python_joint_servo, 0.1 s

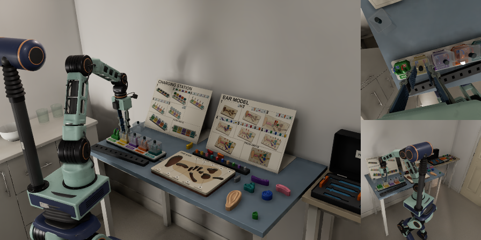R joints -17 22 -9 100 4 58 22, 503 79 99, 0 0 -100, -27 -96 0, 31. Torso joints 290. Base. Camera -1003 -1048 935, 81 42 -40, 44 -90 -5
arm.servo_j([-0.297, 0.383, -0.163, 1.752, 0.071, 1.013, 0.381])
arm.gripper.move(0.031)
torso.move(0.290)
base.move(0.000, 0.000, 0.000)

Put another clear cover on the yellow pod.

arm.servo_j([-0.297, 0.385, -0.163, 1.753, 0.071, 1.011, 0.381])
